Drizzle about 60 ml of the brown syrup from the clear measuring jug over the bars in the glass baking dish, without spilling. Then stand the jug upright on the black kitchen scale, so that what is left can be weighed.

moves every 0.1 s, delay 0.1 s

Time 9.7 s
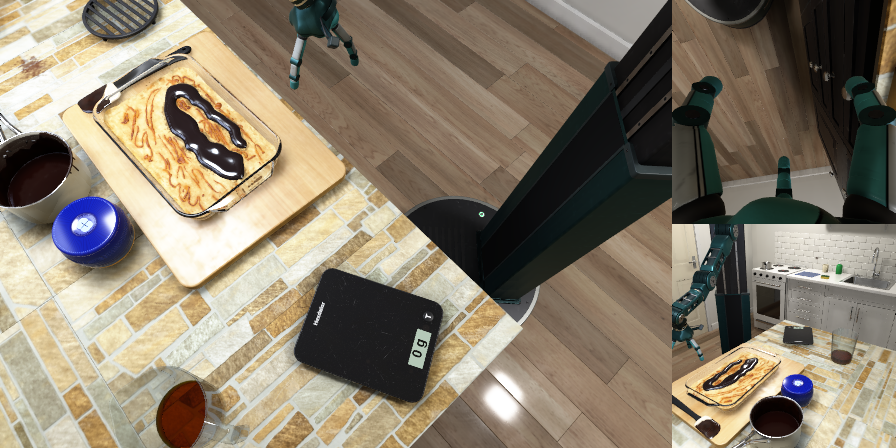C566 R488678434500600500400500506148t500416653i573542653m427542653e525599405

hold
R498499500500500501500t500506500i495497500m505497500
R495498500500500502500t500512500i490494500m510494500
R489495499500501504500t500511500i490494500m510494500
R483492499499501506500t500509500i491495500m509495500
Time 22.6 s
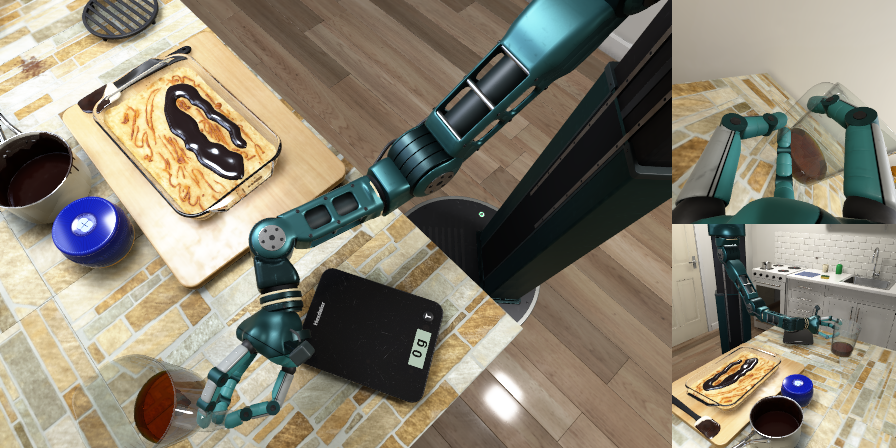C566 R463650254450508414413488549028t500495646i534520652m480511653e535641344

R489478541493510493500
R488477545492511492500
R488476547491511492500
R488476548491512492500
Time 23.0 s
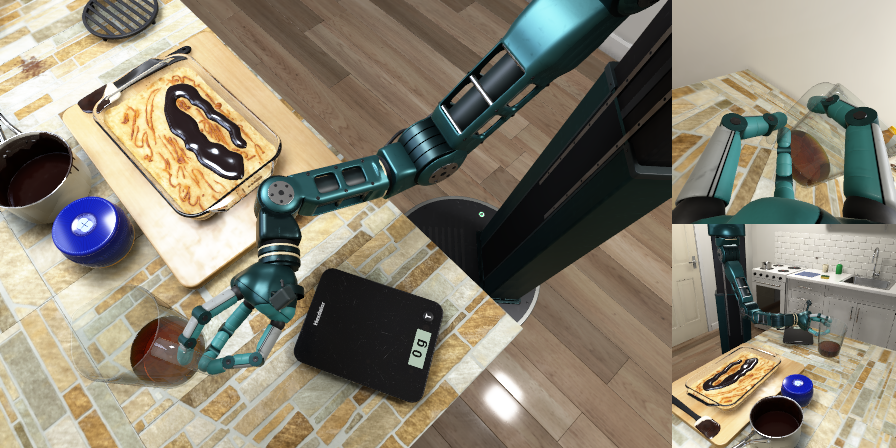C566 R457641272439507421421506562028t500495646i534520652m480512653e539648353

R488477547491512492500
R488478547492512492500
R488479548492512492500
R487481549491512492500
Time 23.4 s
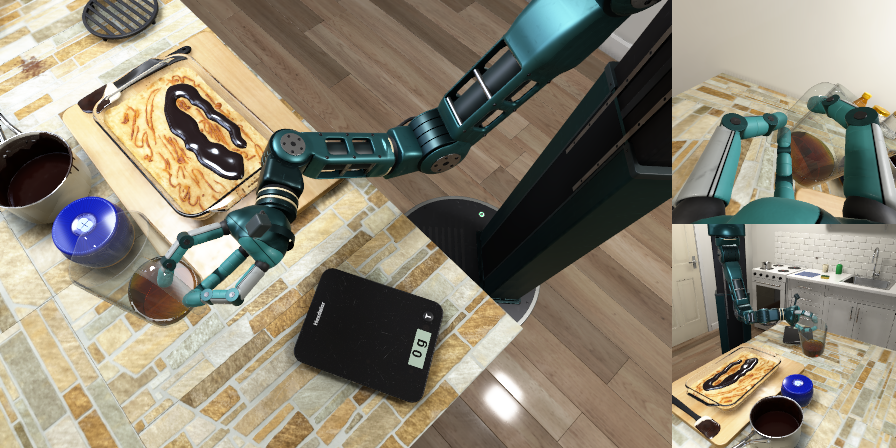C566 R451632293427508432435524572029t500495646i535520652m480512653e543651361

R487482549491512492500
R487484549491512491500
R487484549492513491500
R487486549492513491500
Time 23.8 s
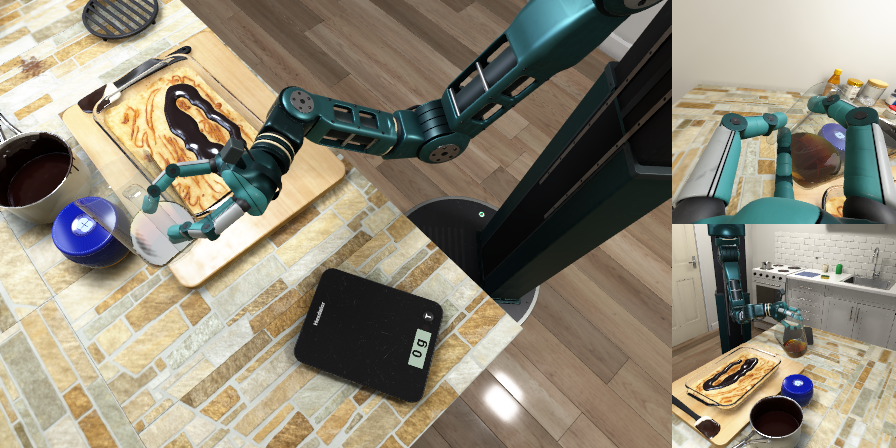C566 R445626313418512445454543578029t500495646i535520652m480512653e544653367

R486487550491513491500
R486489551491512491500
R486490551492512491500
R487491549492513491500
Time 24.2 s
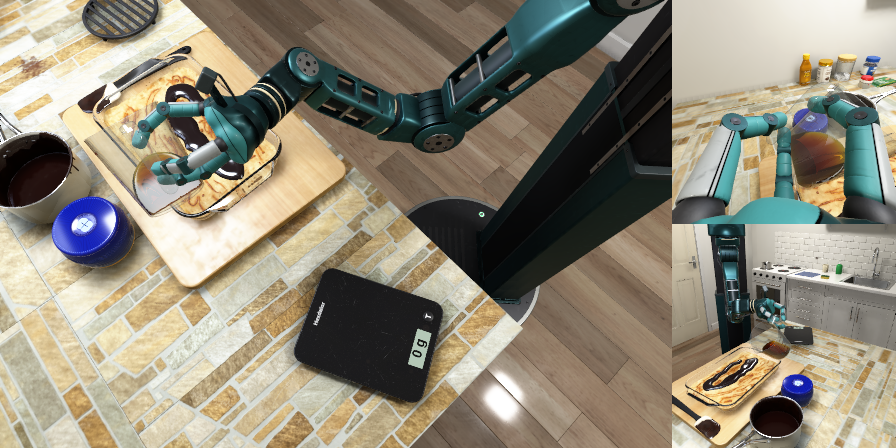C566 R438621335411518458475558578029t500495646i535520652m480512653e543652372

R488492546492512491500
R489493540493510492500
R491494533495509494500i498499500m505497498
R494496523496506496500i497498501m508495498
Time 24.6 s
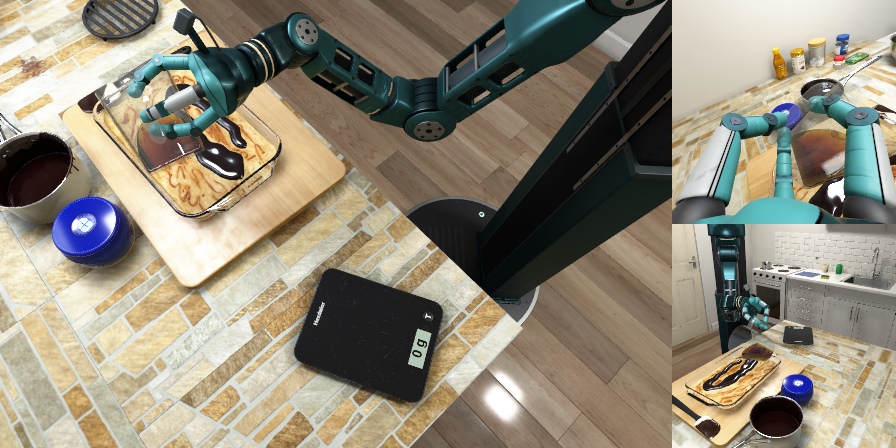C566 R432619352408526469495568573029t500496646i535520652m480512653e540650377

R497498514498504498500i496498501m511494496
R499498506499502499500i494497500m514492495
Ri493496499m515491493
R501498500501500500500i491495497
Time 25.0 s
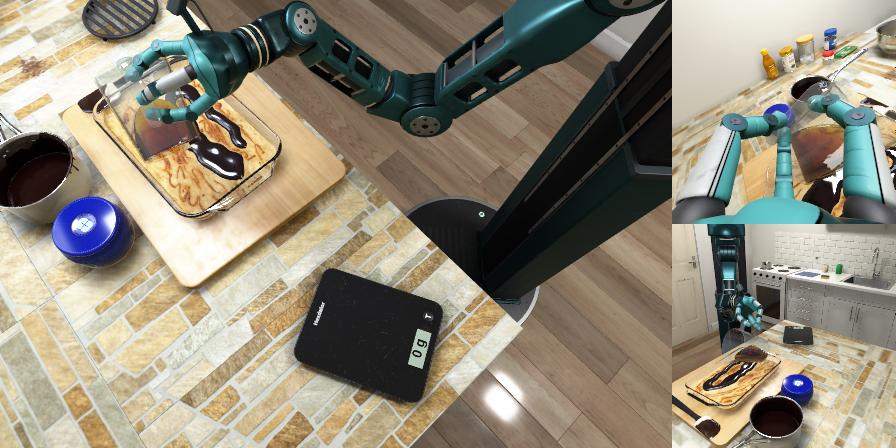C566 R431619356408528472499570571029t500496646i535520654m480512654e540650378

R501499500
hold
hold
hold
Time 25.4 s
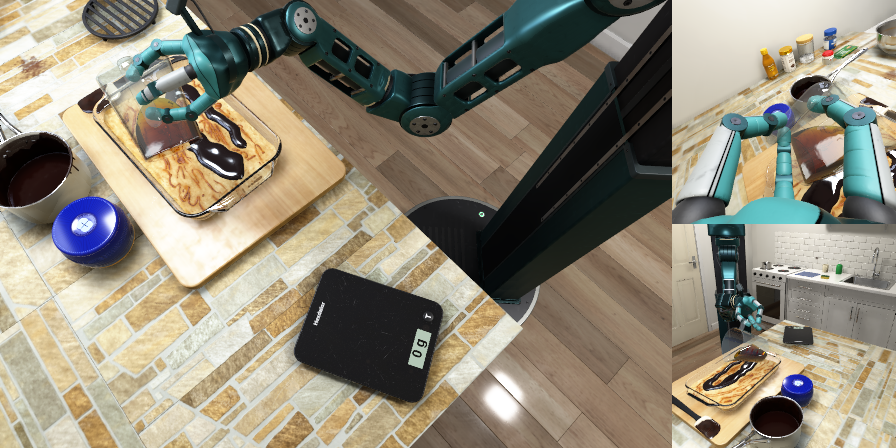C566 R431619356408528472499570572029t500496646i534520653m480512654e539650378

hold
hold
hold
hold
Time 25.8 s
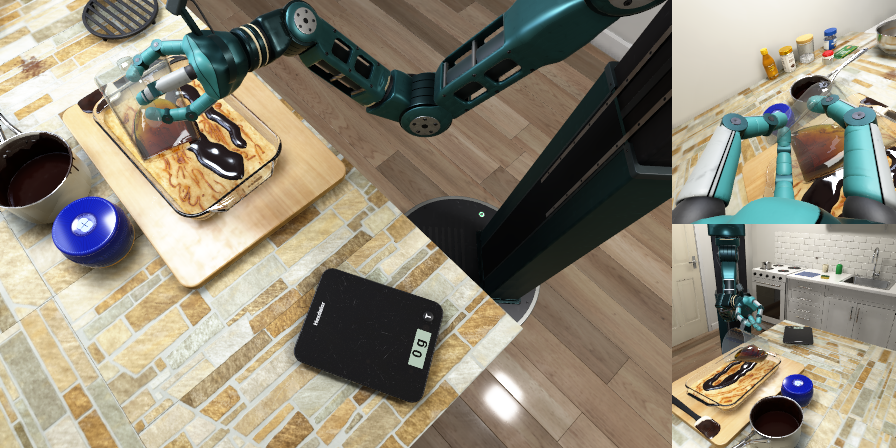C566 R431619356408528472499570572029t500496646i534520653m480512654e539650378

hold
hold
hold
hold
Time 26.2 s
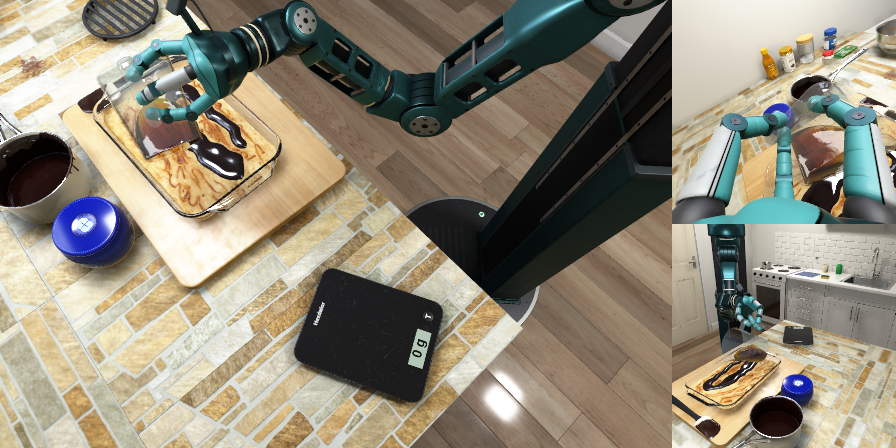C566 R431619356408528472499570572028t500496646i534520653m480512654e539650378

hold
hold
hold
hold
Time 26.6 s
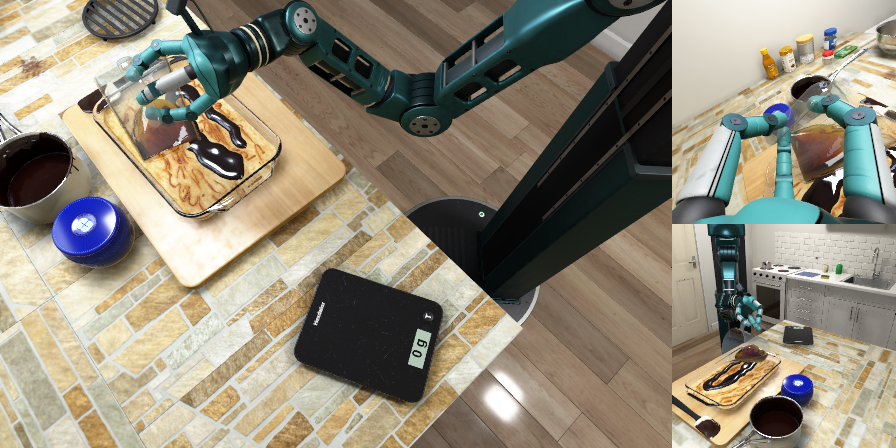C566 R431619356408528472499570572029t500496646i534520653m480512654e539650378

hold
hold
hold
hold
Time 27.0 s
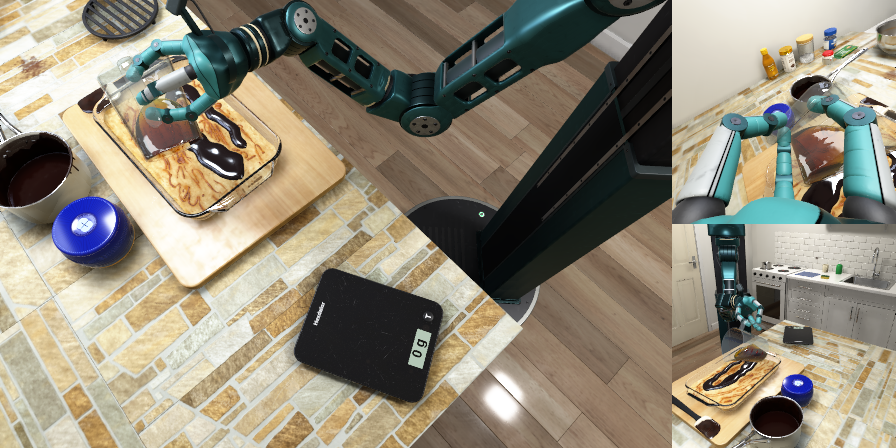C566 R431619356408528472499570572028t500496646i534520653m480512654e539650378

hold
hold
hold
hold
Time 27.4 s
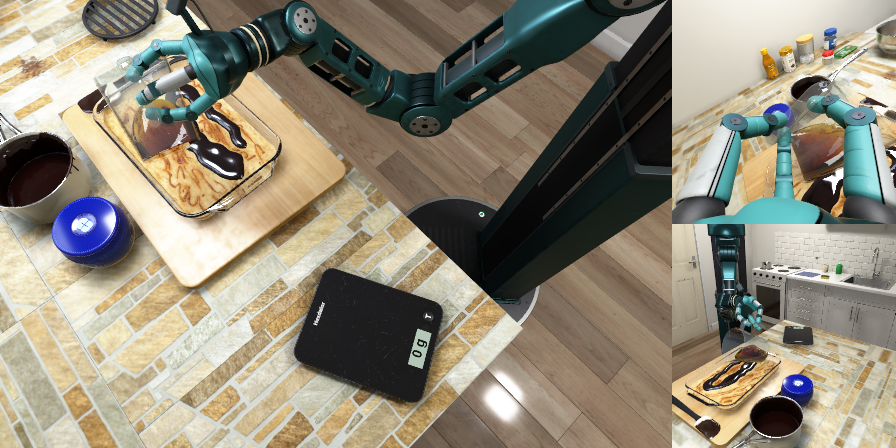C566 R431619356408528472499570572028t500496646i534520653m480512654e539650378

hold
hold
hold
hold
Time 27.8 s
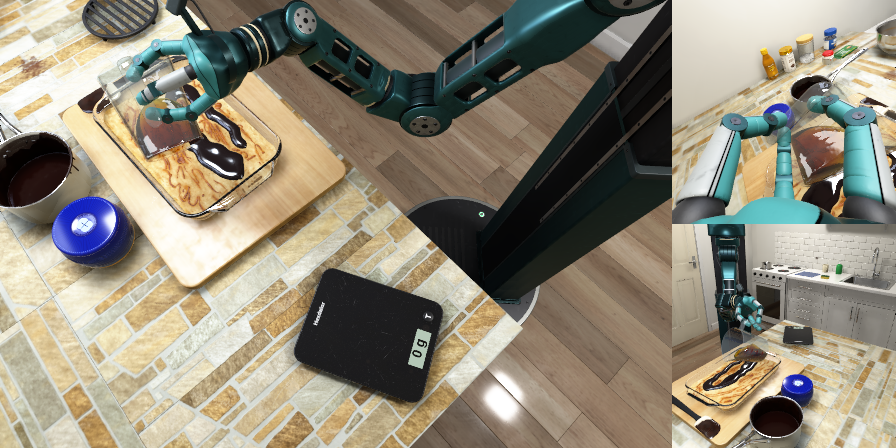C566 R431619356408528472499570572028t500496646i534520653m480512654e539650378

hold
hold
hold
hold
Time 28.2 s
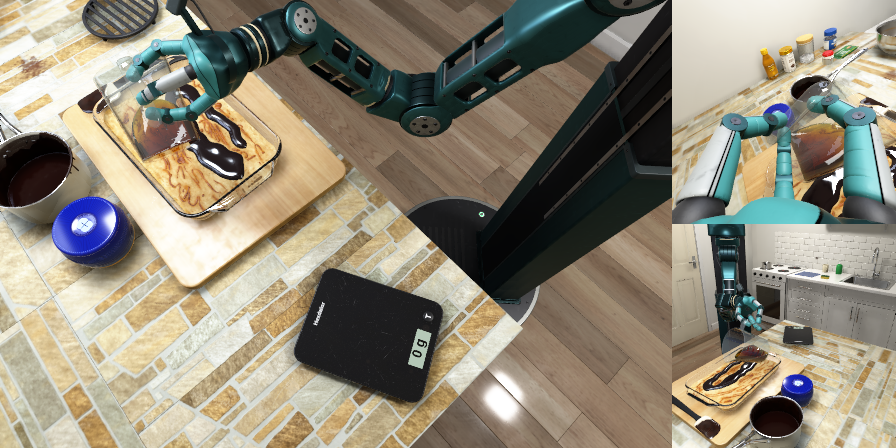C566 R431619356408528472499570572028t500496646i534520653m480512654e539650378

hold
hold
hold
hold
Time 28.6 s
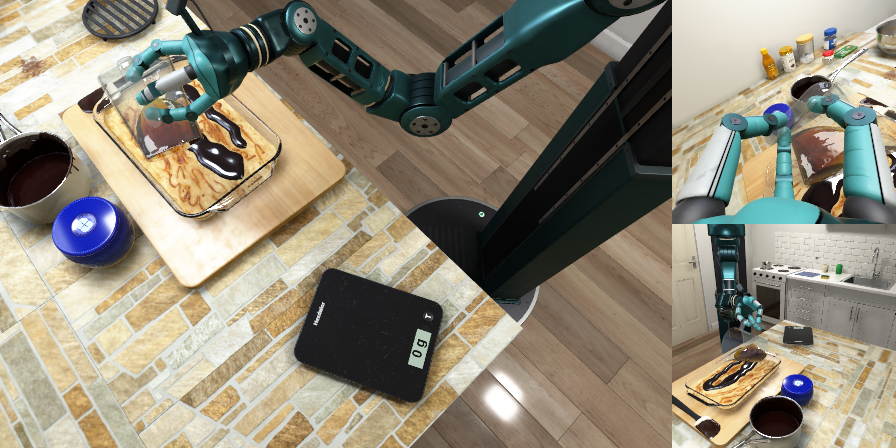C566 R431619356408528472499570572028t500496646i534520653m480512654e539650378

hold
hold
hold
hold
